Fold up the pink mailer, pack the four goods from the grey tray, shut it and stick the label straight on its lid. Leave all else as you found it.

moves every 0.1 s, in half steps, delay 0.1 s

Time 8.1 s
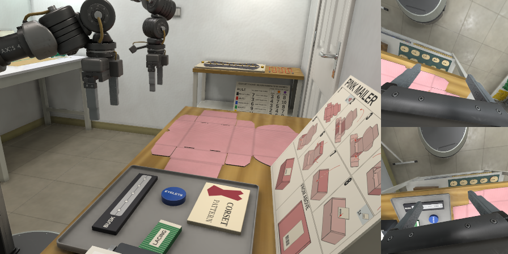C520 R445551423500600500513500599110e375523401 L464562533500600500513500599110e431467577

hold
B500500504
B500500514
B500500528
L499500502 B500500542
R499498504 L497500505 B500500554
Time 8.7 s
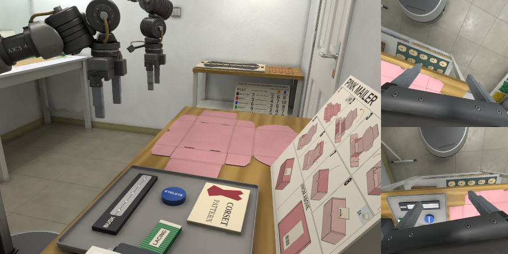C520 R447552428500600500508500600110e377523403 L460562539500600500508500600110e427467581

B500500563
R501500504 L498500502 B500500570
R500500502 B500500574
L498500500 B500500577
B500500575
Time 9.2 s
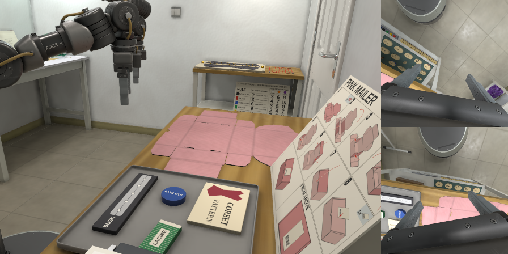C520 R451552457500600500483500599110e389522414 L436562568500600500483500599110e396467599

B500500571
B500500563
B500500553
R501500496 L503498497 B500500543
B500500530
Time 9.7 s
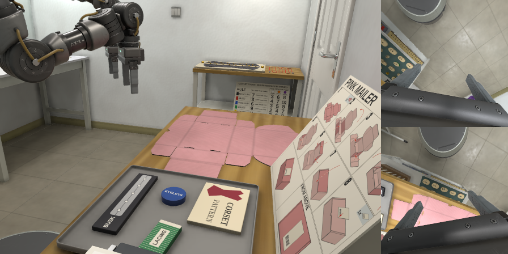C520 R448551484500600500460500592110e399522428 L408562588500600500460500592110e359467609

R501500496 B500500515
L505500497 B503500500
B512500483
L505500498 B525499465
R509504499 L509502499 B537498450
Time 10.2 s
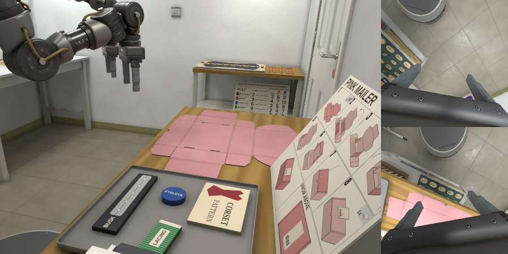C520 R450551486501600500459500591110e402523432 L409561590501600500459500591110e356468610

B545498440
R507504498 B551497433
L504500499 B553497429
R499500496 B552497431
B547497438
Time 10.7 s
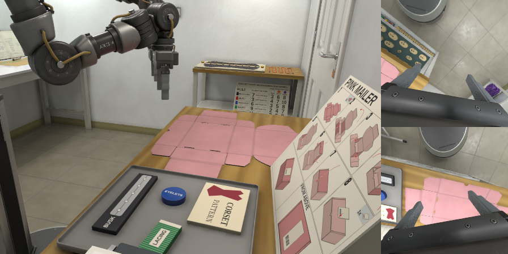C520 R478552467500600500482500598110e416523425 L463562577500600500482500598110e412468610

L496498498 B539498447
B530498460
L492498502 B518499478
R492496503
R490494505 L488496505
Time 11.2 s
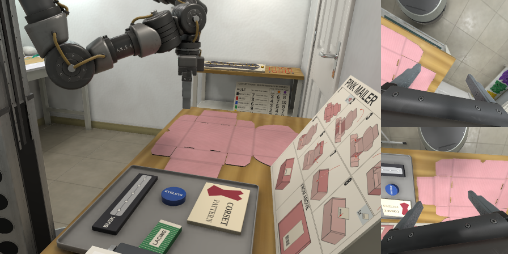C520 R494552451500600500497500600110e426523419 L495562563499600500497500600110e454468601

R492496505
hold
hold
hold
L502500500
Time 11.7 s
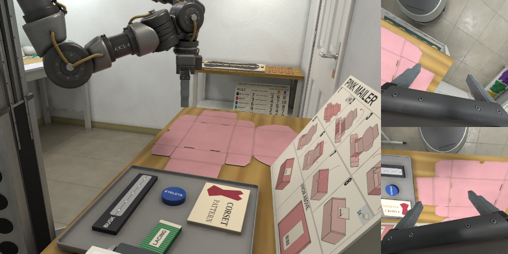C520 R493552452500600500497500600110e427523419 L493562563500600500497500600110e453468602

hold
hold
hold
hold
E495502
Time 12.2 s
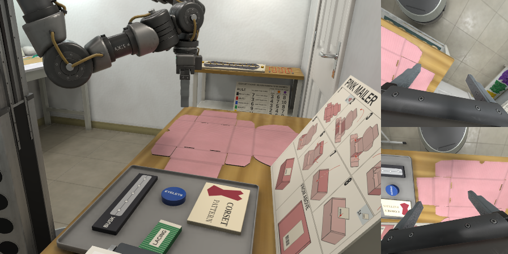C520 R492551452500600500497500600110e427523419 L493562564500600500497500600110e454468602

E478509
E456518
E444523
E453519
hold
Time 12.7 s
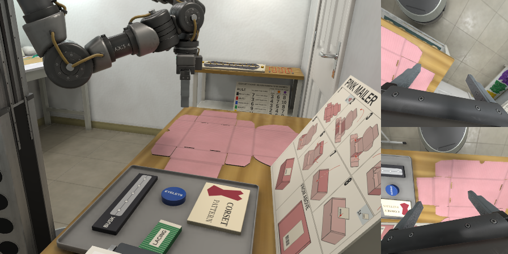C520 R492552452500600500497500600110e427523419 L493562564500600500497500600110e454468602

hold
hold
hold
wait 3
R504498499499500498500
R517492494498498492500
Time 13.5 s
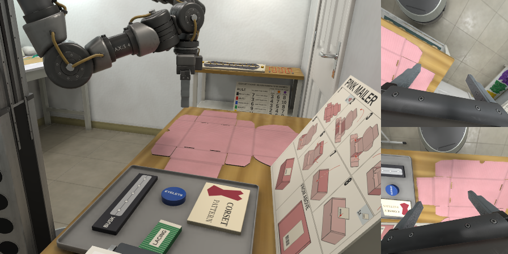C520 R493552452500600500497500600110e427523419 L493562564500600500497500600110e454468602

R541482489493496485500
R566468483489494474500
R590454485488490464500e552484466
R608438501489484453500e564476464
R618426527489474447500e577466464
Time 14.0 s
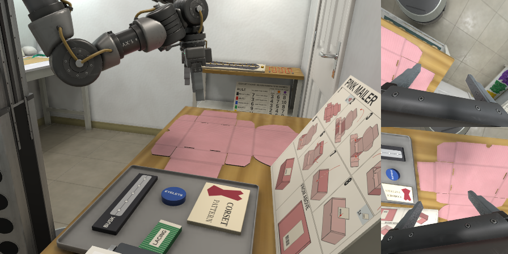C520 R504546449517598494493507599110e434521414 L493562564500600500497500600110e454468602

R619416554490464442500e586458461
R615408576493454439500e594446459
R601410589493446441500e595436456
R580418592491440448500e596424454
R560436586490434457500e595412450
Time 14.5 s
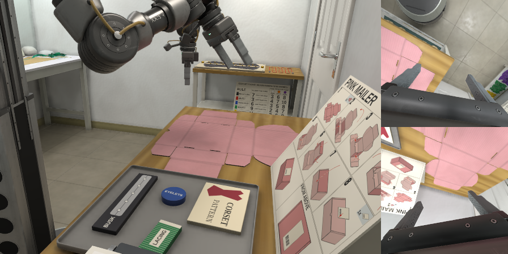C520 R533525463562578500469524592110e456509404 L493562564500600500497500600110e454468602

R539458569486432469500e588402448
R521488544482436483500e581396446
R504516513476440497500e572390449
R492544482470444512500e563386454
R481564449464452524500e553388464
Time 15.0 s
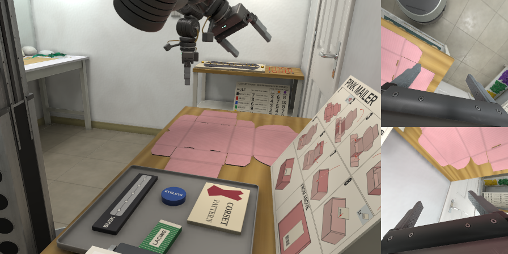C520 R542516477573563526438545565110e478484392 L493562564500600500497500600110e454468602

R476574420461462534500e545392471
R474566395462476538500e535400478
R476554373462486538500e527406481
R480538361464496537500e520416483
R483522363465502535500e515424487
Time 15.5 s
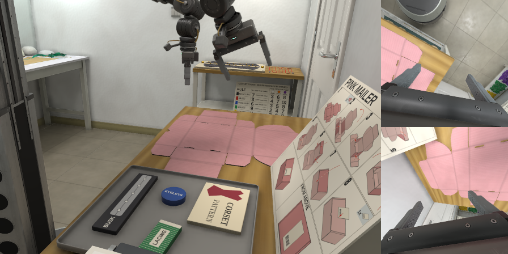C520 R537533457544587522411539524110e488459384 L493562564500600500497500600110e454468602

R484508373469508529500e511432490
R486500391475510525500e508444493
R488494418481510519500e505458496
R493492446487508513500e501474496
R495496470e499490496
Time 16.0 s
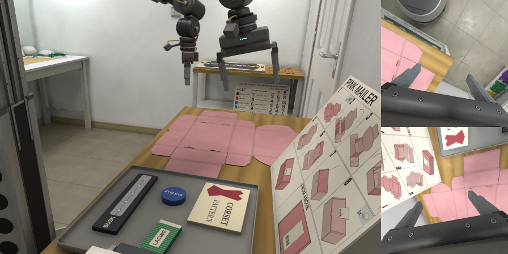C520 R534535430524597500405524522110e490444381 L493562563500600500497500600110e454468602

Re499496498
hold
hold
hold
hold
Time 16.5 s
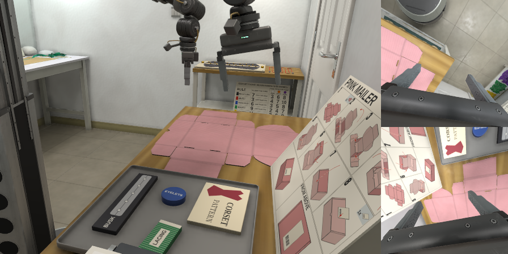C520 R533535424520598495405521523110e490442380 L493562563500600500497500600110e454467602

hold
L539490483499530492470
L577480466497558484500
L603472454500574479500
L603470454501576479500
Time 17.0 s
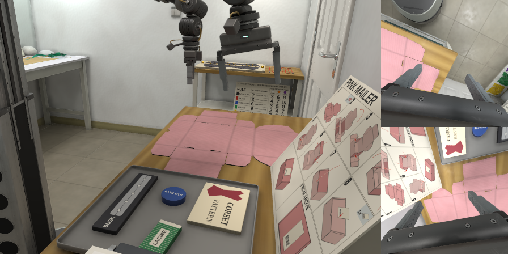C520 R533534425520598495405521523110e490442380 L500560561505600499515501599097e457467600

L599466455505576477500
L596462458507574477500
L593458457510574474500e540468468
L593456455512574473500
L591454456515572474500
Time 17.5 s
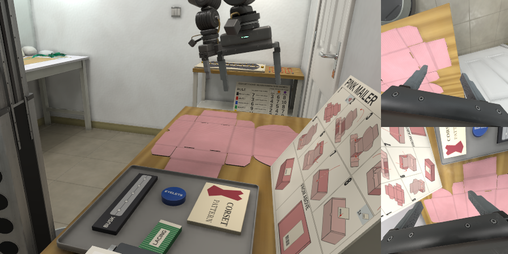C520 R533535424520598495405521523110e490442380 L523552551520598495567490574080e467461591

L592450453517572474500
L588446454521570474500
L585444458525570473500
L583440456527570472500
L573444459525562473500
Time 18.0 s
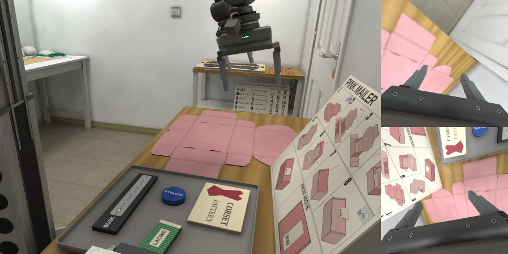C520 R533535424520598495405521523110e490442380 L548539538539592490592463512080e476453581

L550460473517540482500
L520484489508516491500
hold
hold
hold
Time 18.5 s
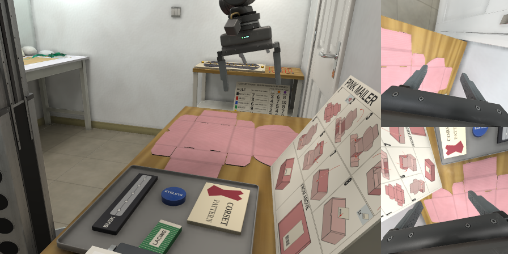C520 R533535424520598495405521523110e490442380 L558531532547588489585452479080e480448576

L498500501500500500500
hold
R499506498 L500506500
R500518500e500518500 L500518500e503510497
R500532500e500534500 L500532500e501526497
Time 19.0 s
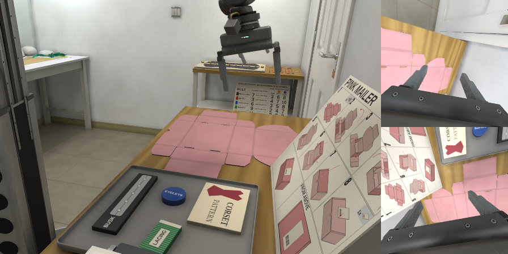C520 R533535424520598495405521523110e490442380 L558531532547587489585452479080e480448576

R500544500e501544502 L500544500e501540497
R502548499e501544502 L500548500e499544498
R500548500e501544502 L500548500e499544498
R500540500e500540500 L500538500e500540500
R498536501e500538500 L499538498e500538500
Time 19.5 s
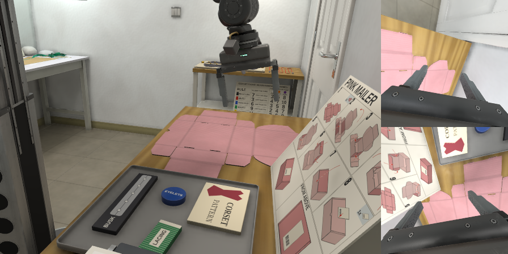C520 R533546424520598495405521523110e490453381 L558542533547588489585452479080e480457576

R498538501e500540500 L498538501e500540500
R500534500e500536500 L500536500e500536500
R500534500e500534500 L500532500e501534502
R500538500e500538500 L500538500e500538500
R500540500e500540500 L500540500e500540500
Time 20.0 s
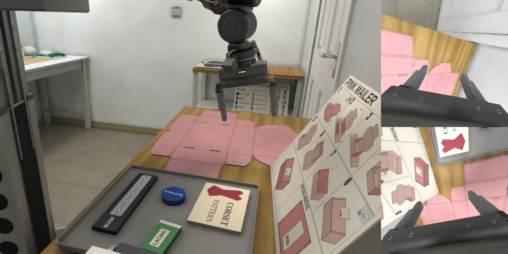C520 R533555424520598495405521523110e490462381 L558551533547587489585452479080e480466576

R500540500e500542500 L500540500e500542500
R500542500e500542500 L499542498e500544500
R500542500e500542500 L500540500e500542500
R500542500e500542500 L500542500e500540500
R498542501e500544500 L500542500e500542500
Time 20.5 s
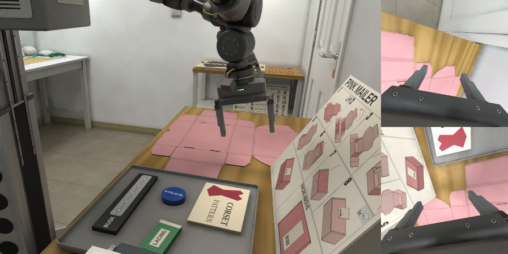C520 R533565424520598495405521523110e490472381 L558562533547588489585452479080e480477576

R498538501e500540500 L498538501e501540502
R500526500e501532497 L500526500e499534504
R499512498 L500512500
hold
R500498500
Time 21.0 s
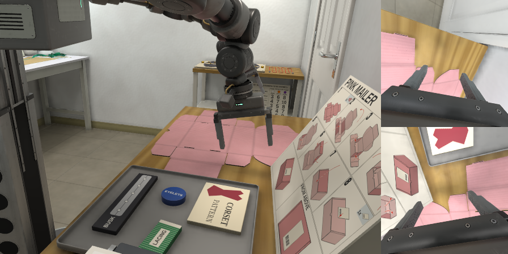C520 R533573424520598495405521523110e490481380 L558570533547587489585452479080e480486576

hold
hold
hold
R500548500500500500470 L499548498
R499588498500498500500 L497588499
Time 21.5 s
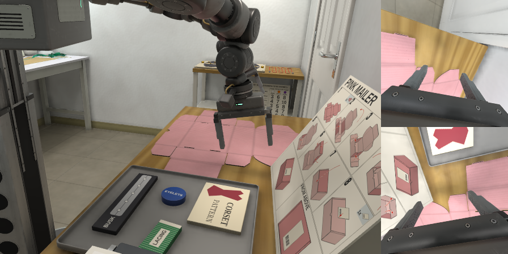C520 R533573424520598495405521523110e490481380 L558569533547587489585452479080e480485576

R499590496 L496592499501500502500
R504554499 L502554499
R500530500 L500530500
R496518501 L494520502
R496508506500496500500 L478512511500494500500
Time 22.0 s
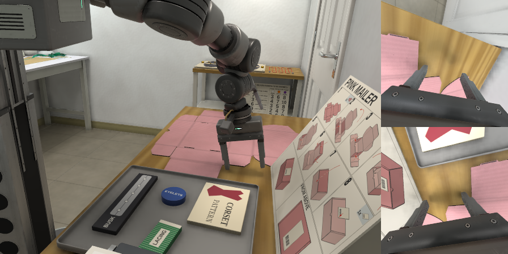C520 R533589424520598495405521522080e489491383 L558585532546588489585452479080e480496571

R497508511500490500500 L461510521500490500500
R495508518500486500500 L444510529501488502500
R495508525500486500500 L435510534501486502500e473498553
R494508527500486500500 L437510533501486502500e475498546
R493508530502488499500 L446510528501488502500e477500539
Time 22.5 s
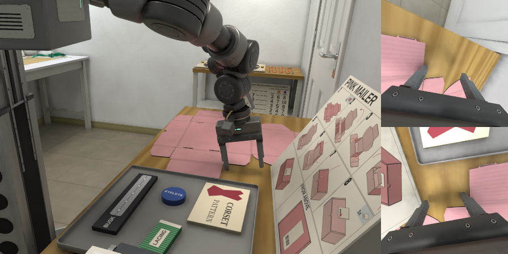C520 R533589425520598496403521515079e490491384 L549585536548587492586451486079e476496580

R495508525502490499500 L459510522501490502500e483502526
R497508522 L470510516
hold
R498508513
hold
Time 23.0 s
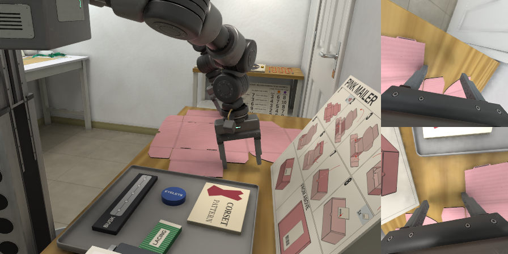C520 R532589429520598497402520507079e490491386 L541585540549587496587451493079e472495586

hold
R506486504 L503488503501500502500
R510468505504506499531 L505468503501500504500
R498468526504526501500 L470468512500500506500
R475486559506550504500e507504548 L419486524502500512500
R458500579507564508500e508516571 L388504536503500516500
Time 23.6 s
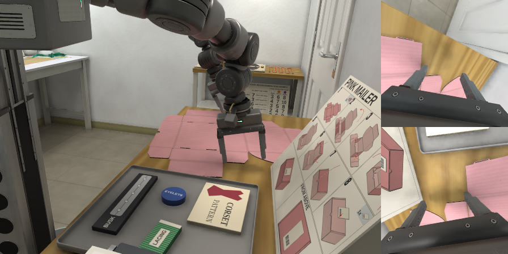C520 R533585431520598498403520514098e491489386 L540581541547588496588453493080e471493588

R456502586507568508500 L385506539501500516500
R458506583507566508500 L385510540501500516500
R460506583507566508500e501512573 L384508538501500516500e455488550
R458506583509566508500e503498579 L382506538502500518500
R458504585507566508500e498496577 L382504538502500518500
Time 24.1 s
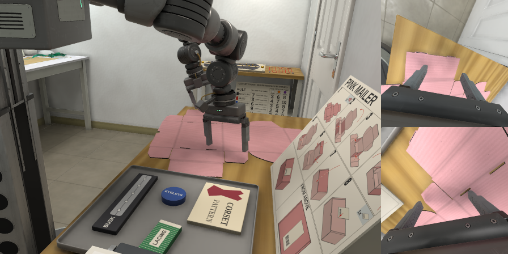C520 R523586451511599495424511565110e492494404 L512583550535594497593465492080e461490602

R456504586507566508500e492512572 L380508537502500518500
R460506583507564508500e487522563 L389508526501500516500
R463518575507558508500e483530558 L417510479500500513500
R471528560506548506500e483532550 L452510425
R482532535505530503500 L477510390
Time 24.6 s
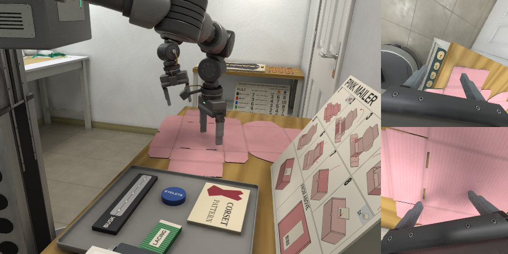C520 R513587472502600498469502595110e490496421 L485584556522598498597478492080e452489610

R495526512503512501500 L484510381
R500520500 L488510380501500502500
R499524498 L487510382e582522378
L491512383e582504364
L494510392e567498371
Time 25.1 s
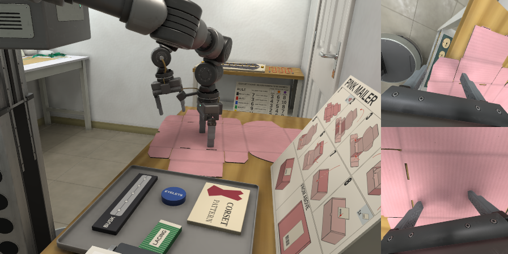C520 R511591476500600500482500598109e488500426 L480586527521598498597479492080e472496586

L498506429e539498414
hold
R500524500 L502502499
hold
L503502501
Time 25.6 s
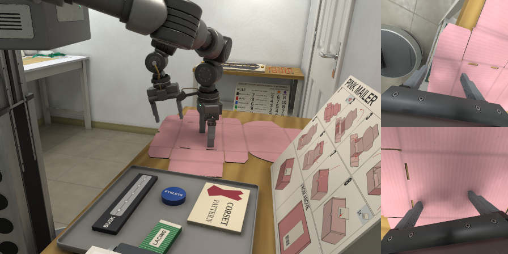C520 R511591476500600500482500598109e488500426 L478587513521598498597479492080e481496568

hold
hold
L508504504
hold
hold
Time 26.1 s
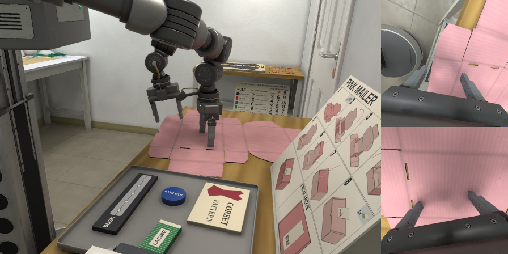C520 R511591476500600500482500598109e488500426 L478588513521598498597479492080e481496568

hold
L509516503
L516530505500502500500
L522524503
L523506501499500498500
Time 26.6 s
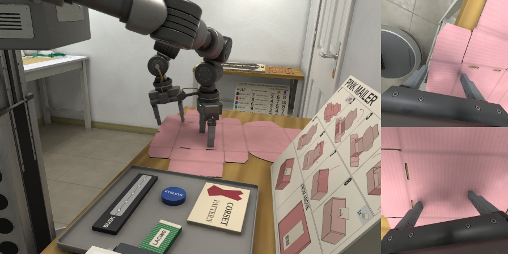C520 R511591476500600500482500598109e488500426 L480591513521598498597479491080e480498569

L518482498499500490500
L518464498497500478500
L522444497496500468500e515464482
L528434495496500463500e531440460
L532436494496500470500e533430452
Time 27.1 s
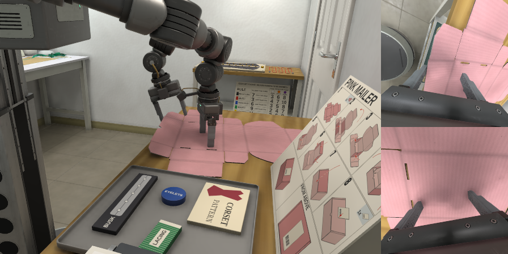C520 R511591477500600500483500599109e488500426 L483584514535594497593465491081e481496569

L536448495498498480500e524442465
L540464493498498494500e509456495
L544478494501498508500
L549490495500498521500
L553500495502500533500
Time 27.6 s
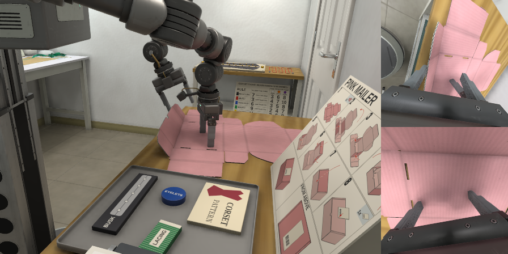C520 R511591477500600500483500599109e488500426 L490574513541591497591459491080e485483564

L558506496502500537500
L561510495502500537500
L567520499502500531500
L570532502501500523500
L566544504502498512500
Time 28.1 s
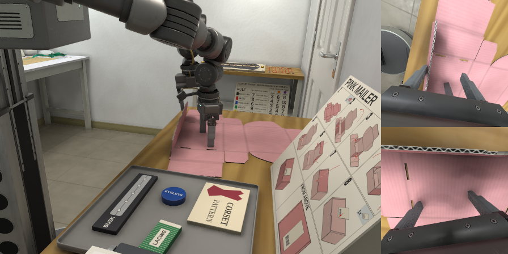C520 R511591477500600500483500599109e488500426 L503576512512599499599488490080e485479566

L557548500
L536536501500500500500
L516516503
L497484505
L479454507e497462524
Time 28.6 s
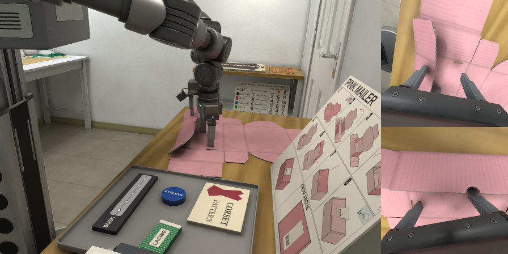C520 R511591477501600500483500599109e488500426 L510582512506600499599494491080e486483561

L461432510501502496500e495446531
L453428517501510497500e492442539
L473450534501530502500
L502478550502550508500
L520494561503560510500
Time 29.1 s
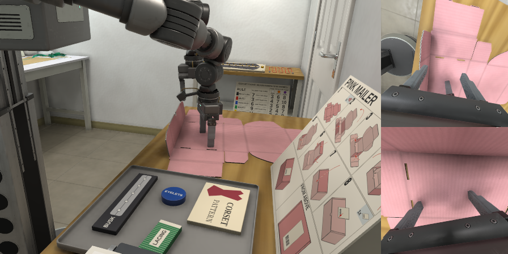C520 R511591477500600500483500599109e488500426 L502568517507600498597493478080e484473569

L526498561505562509500
L532504553504564507500
L542512539502564506500
L559524521499564503500e508496480
L571534504498564501500
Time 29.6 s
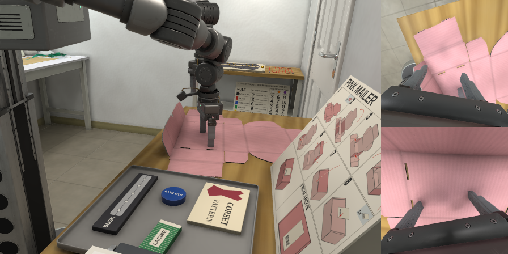C520 R511591477500600500483500599109e488500426 L508568528501600499576499435080e481470575

L576540494497564499500
L578544489496564499500
L580542489495564497500
L582542488497564497500
L580544489497564497500e516550419
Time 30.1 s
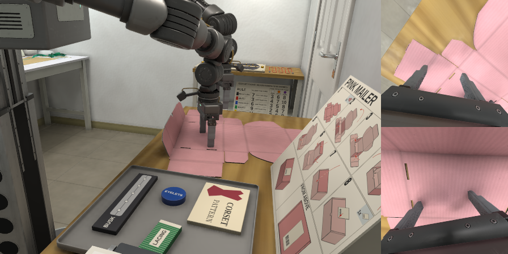C520 R511591477500600500483500599109e488500426 L528578527500600496525496403080e486474562

L574542488497560497500e507562420
L548528493497540499500e504548442
L522514497
hold
hold
